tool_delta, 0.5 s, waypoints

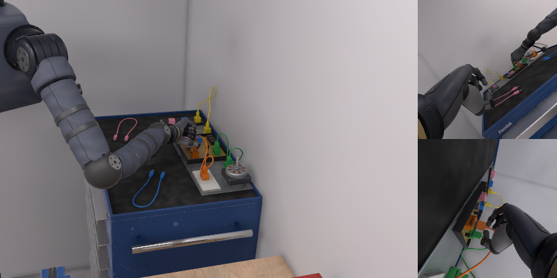R 11 775 1518, 84 46 29, -31 -5 95, 2, tips 18 33 108, 19 56 109, 6 44 74, -10 40 66, -21 39 60. L -432 718 1680, 74 67 -3, -67 74 4, 8, tips 17 -30 106, 18 -64 108, 6 -43 74, -10 -40 66, -21 -39 60. Base. Camera 841, 3 45 89, 100 -6 0

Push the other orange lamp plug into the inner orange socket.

R499500500500500500498t501512493i502488492m500500495r500500495l501500496 L500500500500500500501t500500500i500500500m500500500r500500500l500500500 B500500500
